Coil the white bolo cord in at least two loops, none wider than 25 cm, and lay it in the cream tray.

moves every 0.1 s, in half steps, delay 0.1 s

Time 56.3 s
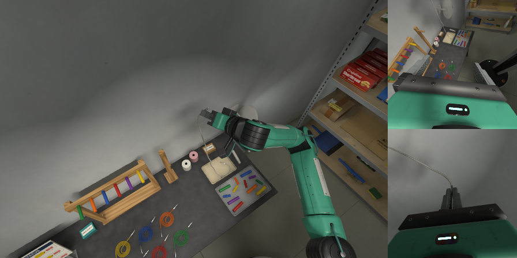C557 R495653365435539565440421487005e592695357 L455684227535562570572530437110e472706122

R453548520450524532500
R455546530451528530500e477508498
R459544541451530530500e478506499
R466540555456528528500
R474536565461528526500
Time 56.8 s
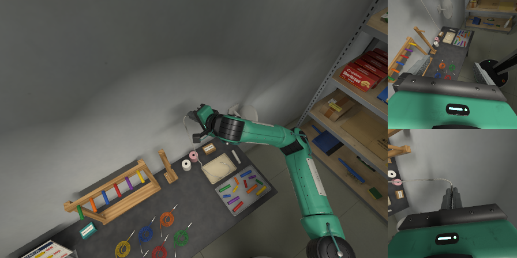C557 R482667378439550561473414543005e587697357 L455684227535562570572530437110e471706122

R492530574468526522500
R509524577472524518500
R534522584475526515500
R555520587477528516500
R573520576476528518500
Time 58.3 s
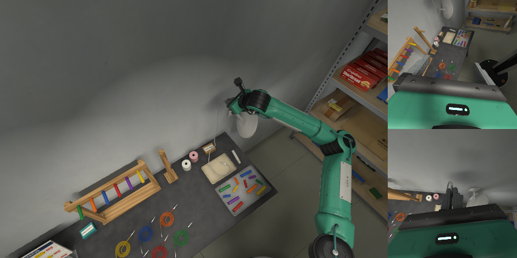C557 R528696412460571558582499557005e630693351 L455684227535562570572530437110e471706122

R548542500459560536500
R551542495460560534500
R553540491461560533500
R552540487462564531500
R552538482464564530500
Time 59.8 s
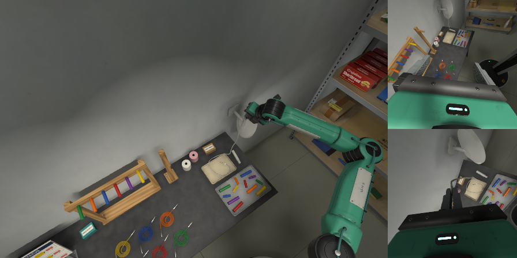C557 R550715405471583548577550460005e647693342 L455684227535562570572530437110e471706122

hold
R516512465492522512500
R529524432485542522500
R523522412486538520500e535508477
R502518400487526514500
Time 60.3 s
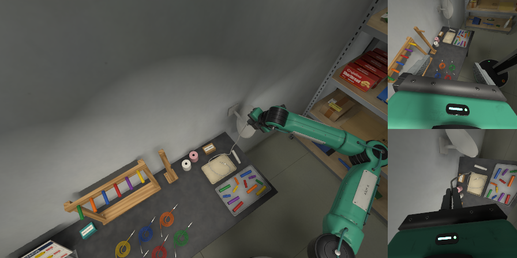C557 R553719393472583548559555441005e654693337 L456684227535562570572530437110e471706122

R477520401490508507500
R457522403495496502500
R441522418498490499500
R431522431498488499500e443508538
R423526442496488498500
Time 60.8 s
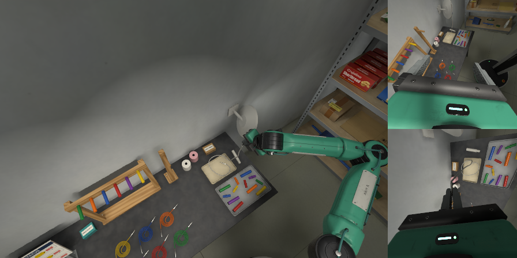C557 R540726370469584544558553439005e648694342 L455684227535562570572530437110e471706122

R421526457498488499500
R425532467498490499500
R430534474498492499500
R438536478498492499500
R442538482498492499500
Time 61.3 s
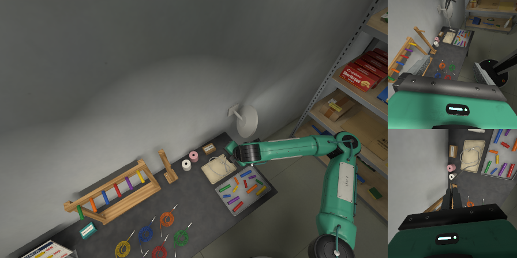C557 R517736362466586539565551444005e629695351 L455684227535562570572530437110e471706122

R446540484498492499500
R448542485498494499500
R449542485498494499500
R453542487498494499500
R454542490498494499500
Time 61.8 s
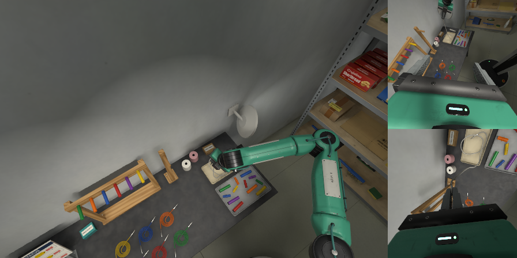C557 R503747360466587535569549447005e614698355 L455684227535562570572530437110e471706122

R451542493498494499500
R449540501498496499500
R446542506499496497500
R448542513
R451538521498498499500
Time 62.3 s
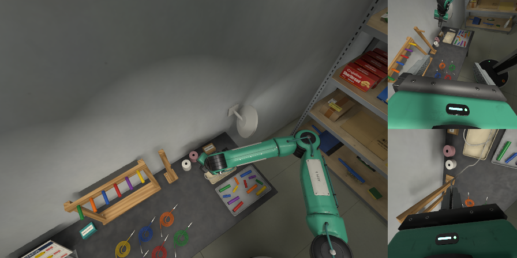C557 R487761362466588532572546449005e599703357 L455684227535562570572530437110e471706122

R454536534
R459534547e448512498
R471530564500500500500
R484524578500502500500
R505522584500506500500
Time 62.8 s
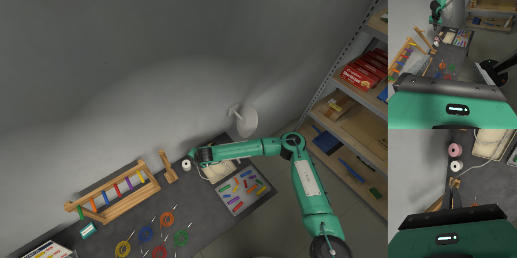C557 R478771380467589531572545447005e589707357 L455684227535562570572530437110e472706122

R528520588500508500500
R556520583500508500500
R576520575500508500500
R581522553501508498500
R579524534499508497500
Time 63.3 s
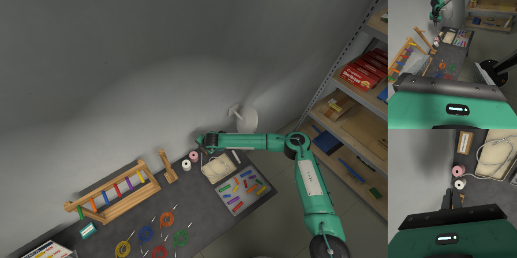C557 R494777398470590533569544442005e598705357 L456684227535562570572530437110e472706122

R572530525498506499500
R564534519500506500500
R557536515
R555540514498504499500
R553544514498506499500
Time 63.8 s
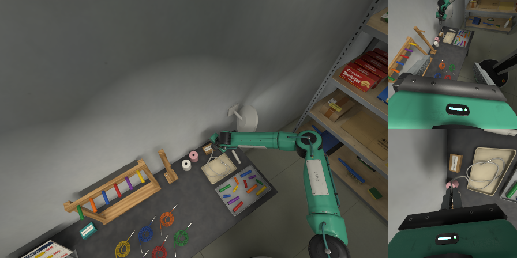C557 R511788404473590533566543438005e607703356 L455684227535562570572530437110e472706122

R554544512
R554542507499504497500
R551540504498504499500
R551544499500504500500
R552544497500504500500
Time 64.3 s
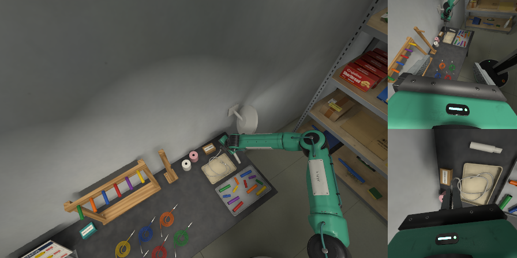C557 R525801406475591533564542435005e611701356 L455684227535562570572530437110e471706122

R553544491498504499500
R553544485498504499500
R548542476499504497500
R544540467
R537540458
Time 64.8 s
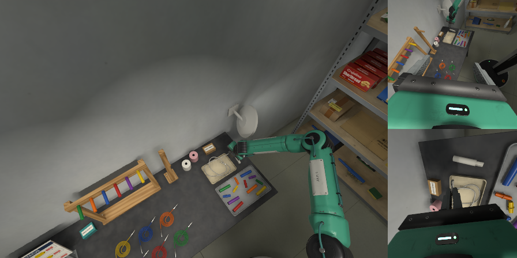C557 R539815401477591533562540433005e614700355 L455684227535562570572530437110e471706122

R527536446
R507534433498500499500
R484532429498496499500
R465532438498494499500
R452532451498494499500
